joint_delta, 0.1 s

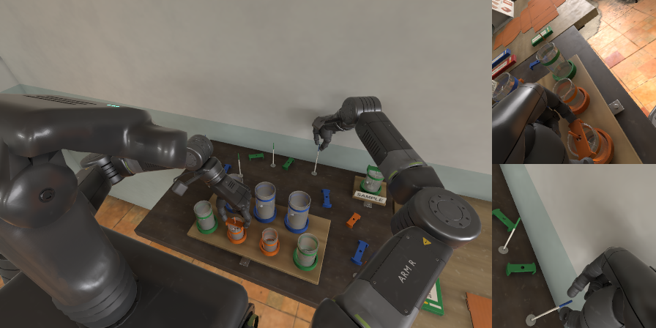R joints 94 31 -81 63 92 -58 -9, 671 -146 137, 5 4 -100, 76 64 7, 6, tips 15 32 124, 15 61 126, 7 44 74, -10 40 66, -22 39 59. L joints 75 36 -68 121 91 -71 -8, 329 10 83, -9 0 -100, 0 100 0, 31, tips 15 -14 124, 15 -77 125, 7 -45 64, -10 -42 58, -22 -41 52. Torso joints 252. Base. Camera -5 -198 652, 66 32 -68, 39 -92 -6

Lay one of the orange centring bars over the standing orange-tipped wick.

R500500500500500500500498t500503500i500497500m500500500r500500499l500500500 L499500499500499501500485t500494500i501506500m500500500r500500500l500500501 B500500500
